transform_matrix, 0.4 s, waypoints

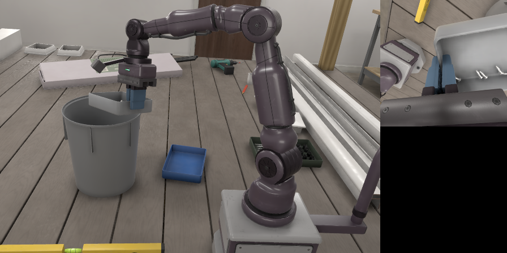R 162 337 365, -23 1 -97, 74 66 -17, 2. Camera -650 254 723, 89 -7 -45, -4 -100 8
matrix: -0.636 0.736 -0.233 0.162 0.755 0.656 0.012 0.337 0.162 -0.168 -0.972 0.365; gripper: 0.002

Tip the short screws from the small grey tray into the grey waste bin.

matrix: -0.624 0.744 -0.237 0.158 0.763 0.646 0.017 0.349 0.166 -0.170 -0.971 0.365; gripper: 0.000
